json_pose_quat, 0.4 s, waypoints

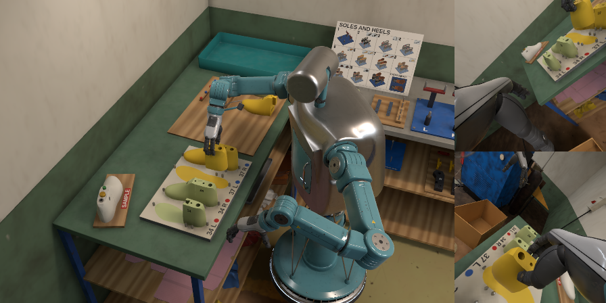R 465 -101 1005, -1 0 -100, 60 80 -1, 34, tips 15 22 124, 22 71 126, 4 71 125. L 449 350 996, 0 0 -100, -87 50 0, 96, tips 15 12 123, 21 -106 124, 4 -106 125. Base. Camera 706 1260 2246, -15 -72 -67, -97 23 -3
{"right": {"position": [0.465, -0.101, 1.005], "rotation": [0.005, -0.315, -0.949, 0.003], "gripper": 0.034, "thumb": [0.015, 0.022, 0.124], "index": [0.022, 0.071, 0.126], "middle": [0.004, 0.071, 0.125]}, "left": {"position": [0.449, 0.350, 0.996], "rotation": [0.001, 0.500, -0.866, 0.001], "gripper": 0.096, "thumb": [0.015, 0.012, 0.123], "index": [0.021, -0.106, 0.124], "middle": [0.004, -0.106, 0.125]}, "base": [0.000, 0.000, 0.000]}

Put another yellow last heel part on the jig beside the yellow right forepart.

{"right": {"position": [0.464, -0.096, 0.940], "rotation": [0.005, -0.312, -0.950, -0.001], "gripper": 0.019, "thumb": [0.019, 0.060, 0.109], "index": [0.020, 0.044, 0.117], "middle": [0.004, 0.058, 0.121]}, "left": {"position": [0.449, 0.350, 0.997], "rotation": [0.000, 0.500, -0.866, 0.002]}}
